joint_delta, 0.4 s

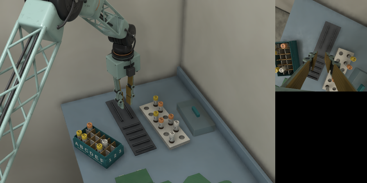R joints 45 49 87 1 45 -62, 654 -610 128, -1 2 -100, 29 -96 -2, 32. Torso joints 152. Base. Camera -511 -268 1165, 73 -25 -63, -35 -94 -3

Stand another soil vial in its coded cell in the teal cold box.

R532563353494570542500 B500500500
